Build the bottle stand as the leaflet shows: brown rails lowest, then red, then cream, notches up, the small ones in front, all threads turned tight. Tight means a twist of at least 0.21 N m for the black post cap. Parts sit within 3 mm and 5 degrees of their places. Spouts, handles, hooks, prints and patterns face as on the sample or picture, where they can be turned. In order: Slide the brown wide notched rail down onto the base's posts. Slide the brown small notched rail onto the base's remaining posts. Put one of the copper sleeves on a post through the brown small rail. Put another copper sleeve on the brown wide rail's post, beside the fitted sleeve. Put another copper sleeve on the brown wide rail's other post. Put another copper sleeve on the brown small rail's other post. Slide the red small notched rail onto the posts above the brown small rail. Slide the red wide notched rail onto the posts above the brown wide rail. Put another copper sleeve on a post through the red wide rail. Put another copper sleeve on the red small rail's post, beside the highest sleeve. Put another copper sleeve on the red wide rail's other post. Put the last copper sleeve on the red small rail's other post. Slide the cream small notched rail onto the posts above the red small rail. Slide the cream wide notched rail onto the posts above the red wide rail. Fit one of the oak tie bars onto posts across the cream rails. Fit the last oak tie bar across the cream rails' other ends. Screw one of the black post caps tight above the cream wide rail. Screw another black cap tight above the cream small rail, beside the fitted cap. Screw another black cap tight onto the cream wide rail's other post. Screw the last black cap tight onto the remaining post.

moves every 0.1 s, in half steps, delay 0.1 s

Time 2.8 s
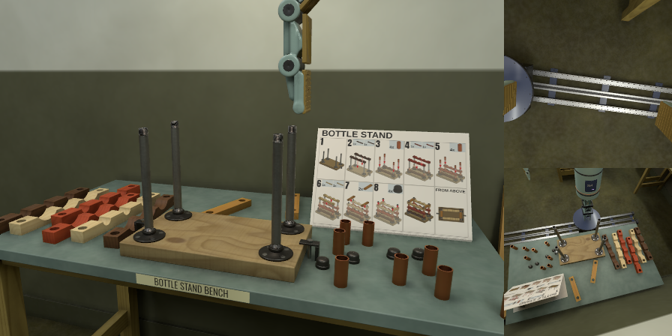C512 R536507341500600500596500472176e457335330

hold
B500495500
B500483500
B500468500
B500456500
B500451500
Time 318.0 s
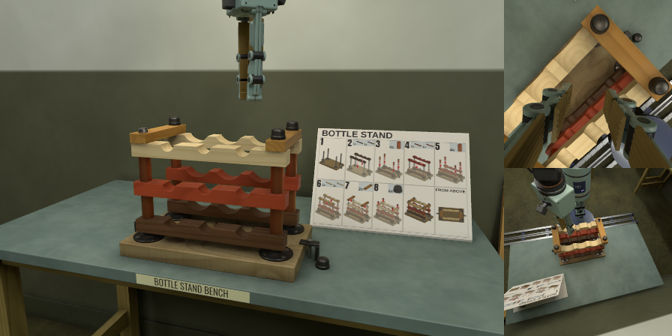C512 R500504472499600500538500407046e454345393

R589502447499472498500
R584512448499472498500
R571522457500468497500
R556526467500466497500
R544530474497464497500
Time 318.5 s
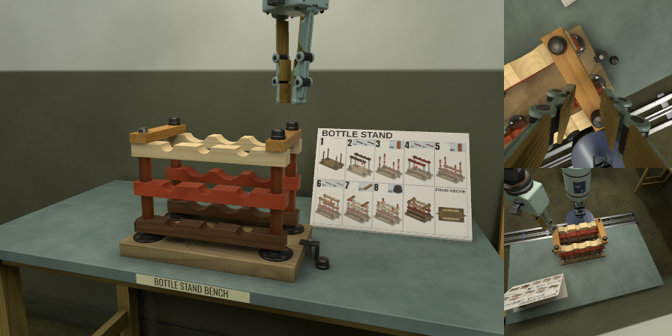C512 R522506458499600501563501422036e466346387

R536532478497462497500
R532538479500462497500
R530546480500464497500
R530566483500464497500
R527588485499466498500
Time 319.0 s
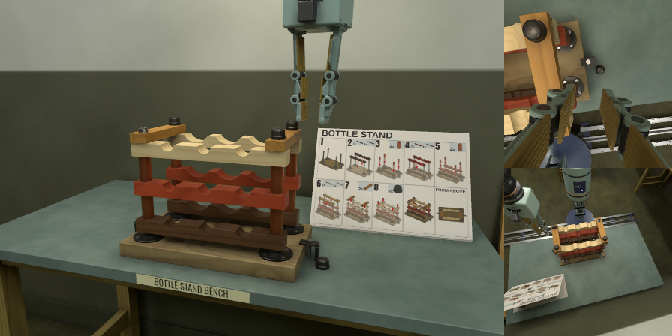C512 R533516452499600500586501449036e475352388

R523602486499472498500
R517606489500478497500
R512608493502484496500
R509608495503490497500
R507610496502492499500
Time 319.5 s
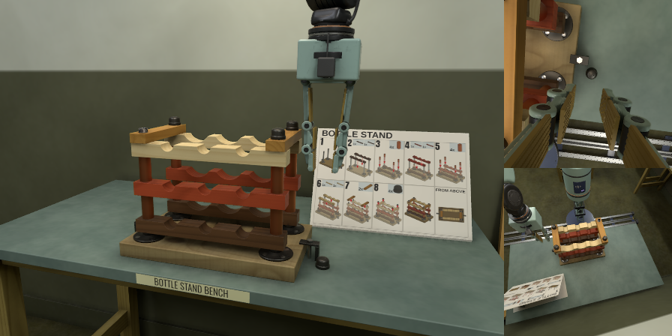C512 R538543448499600499596501473036e487366396

R505608496500494497500
R503606497500496497500
R502600499
R502582499503500497500
R500562500
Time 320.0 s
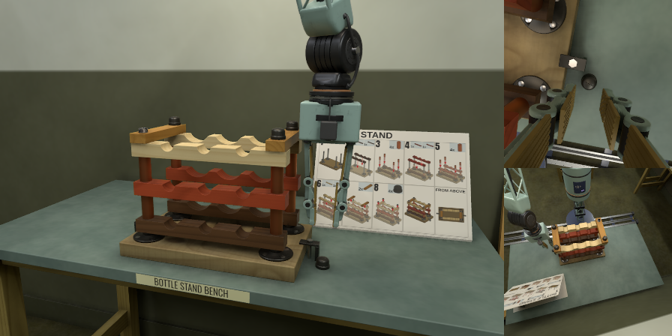C512 R540572448499600499598501478036e499386406

R500548500
R500540500502500499500
R500522500
hold
R500498500
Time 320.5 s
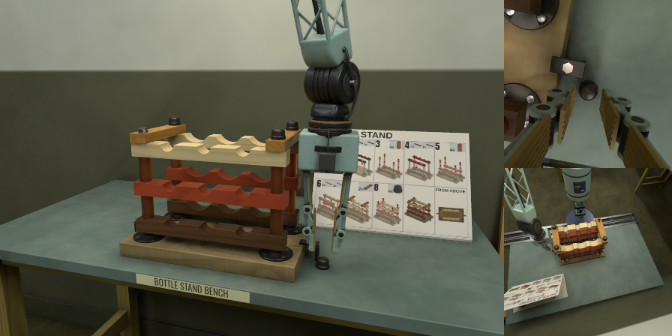C512 R540585448500600500598500478036e503395410

hold
R500502500
R500514500
R500526500
R500540500
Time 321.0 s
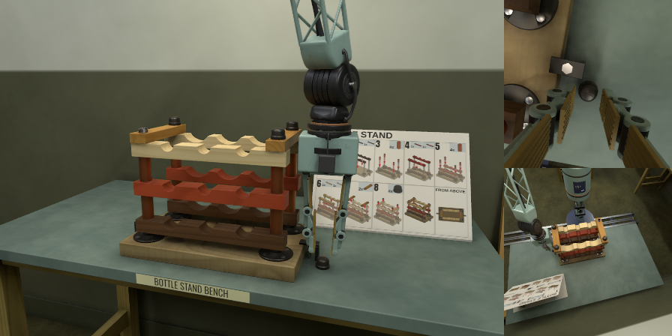C512 R540587448500600500598500478036e503396410

R500542500
R501532502
R500518500
R500506500
hold
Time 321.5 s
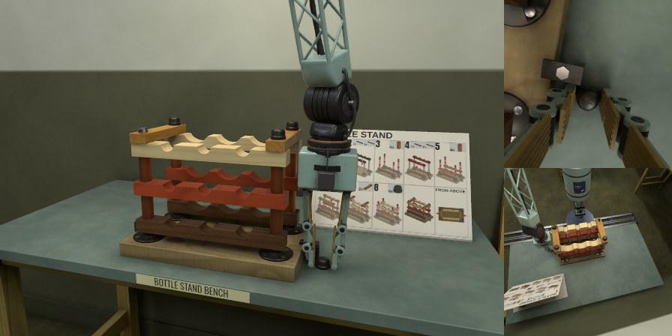C512 R540595448500600500598500478036e506403413

hold
R499500498500500500484
hold
hold
hold
hold
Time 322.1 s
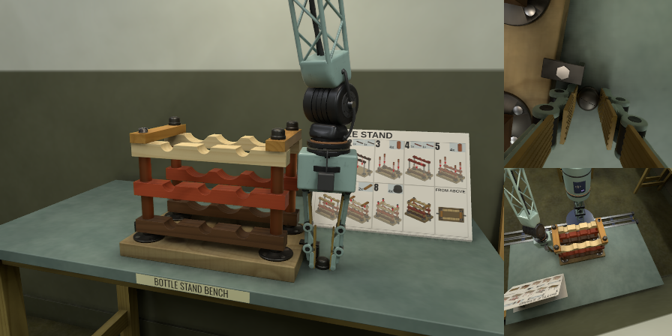C512 R540595448500600500598500478031e506403413

hold
R500484500
R500464500
R500434500
R500412500498498501500
R498396501498496501500
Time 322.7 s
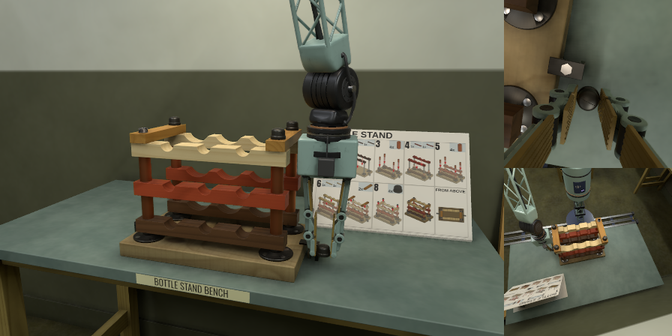C512 R540585448501600501598500478031e503396411

R498390501498496501500
R496388501498494501500
R494388499497490503500
R491388502497488503500
R490390503498484501500
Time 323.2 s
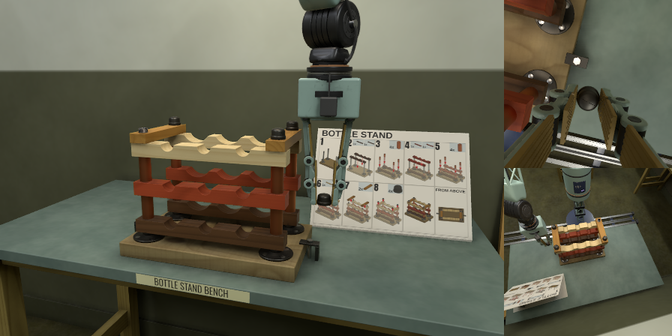C512 R539555448501600501599499485031e493375401

R487388503498478501500
R483392504498472501500
R479402507497466503500
R477414506497462503500
R477432506498462501500
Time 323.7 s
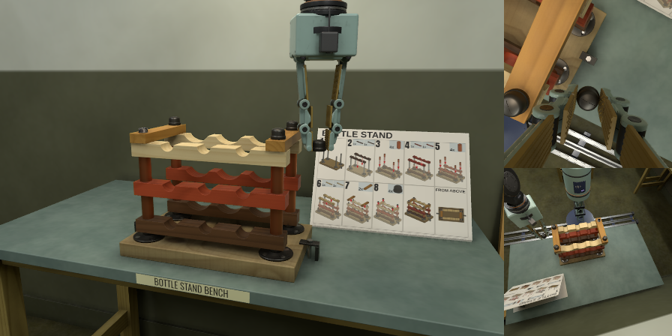C512 R534526449501600500599499510031e480357391

R475446505500462503500
R474456506500462503500
R471464506498462501500
R470468507498462501500
R467474507498462501500
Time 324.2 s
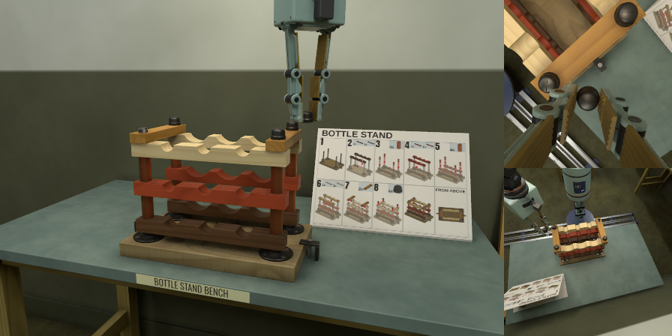C512 R527513450501600500589499545031e470348386

R464476507498462501500
R460480508501462502500
R455484509501462502500
R454488510500462503500
R451490510498462501500
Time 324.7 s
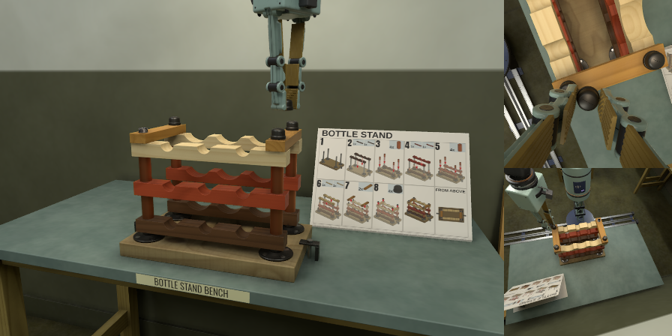C512 R516507452501600500567499574031e462343384

R448494509498462501500
R446496511500462503500
R445498512500462503500
R441502510501464502500
R438504510501464502500
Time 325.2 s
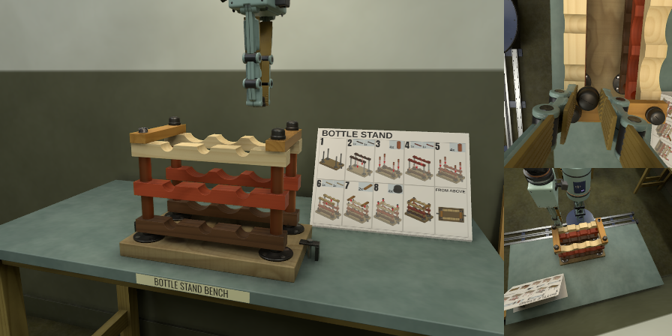C512 R502506455500600500536500593031e454340385

R438506513501462502500
R436510514500462503500
R435510512500462503500
R435510512500462503500
R435508512500462503500
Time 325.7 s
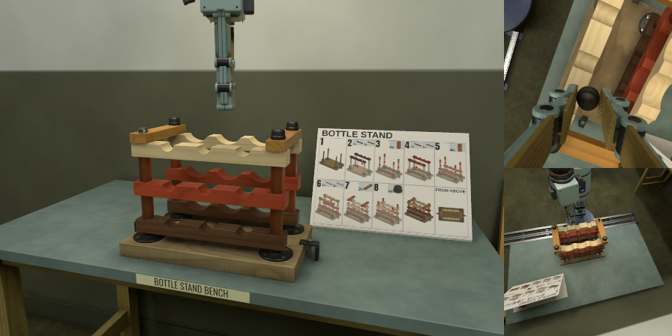C512 R484509459501600500500500600031e446338387

R435508512500462503500
R434508511501462502500
R433508514501462502500
R432508512500462503500
R432508512500464503500
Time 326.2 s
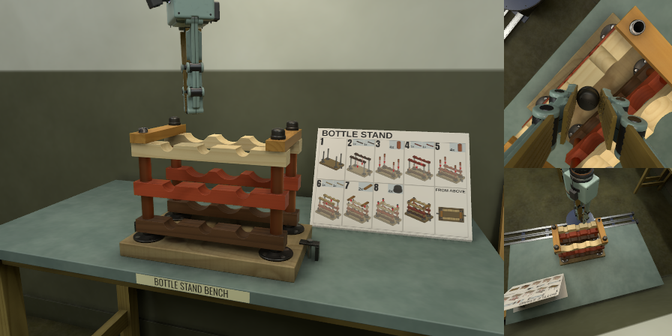C512 R464511462501600500460501592031e435337391

R433506514500464503500
R433504514500462503500
R432504512500462503500
R432506512501464502500
R439508511501468502500
